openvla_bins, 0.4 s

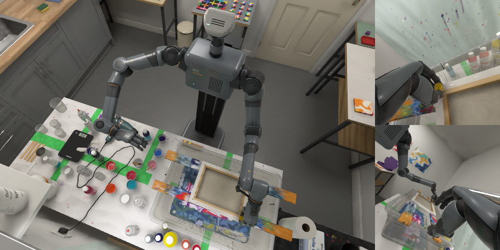R -251 102 1068, 57 59 57, 71 0 -70, 55, tips 17 11 124, 27 82 125, 6 83 125, -16 82 121. L 277 474 1008, -13 52 84, 9 -84 53, 0, tips 17 -36 122, 25 -60 125, 6 -45 122, -14 -43 56. Base. Camera 1365, 1 -46 -89

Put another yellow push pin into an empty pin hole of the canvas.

128 128 128 128 128 128 145 128 128 128 128 128 128 128 128 128 128 128 128 128 132 135 128 128 128 0 126 127 128 128 124 130 128 134 122 128 128 128 128 128 128
